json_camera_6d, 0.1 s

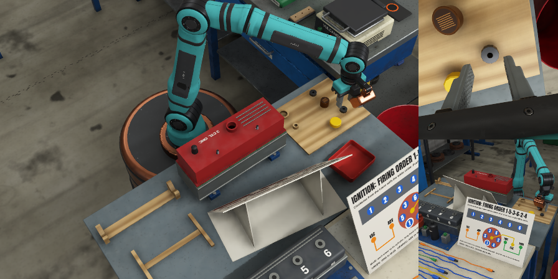R 493 -139 1888, 7 58 81, 87 -43 24, 41. Camera 1553, -7 -58 -81
{"arm": {"position": [0.493, -0.139, 1.888], "rotation": [-0.485, -0.691, 0.537, 0.872, -0.429, 0.236], "gripper": 0.041}}

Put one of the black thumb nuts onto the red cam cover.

{"arm": {"position": [0.498, -0.133, 1.900], "rotation": [-0.573, -0.642, 0.509, 0.817, -0.498, 0.291], "gripper": 0.041}}
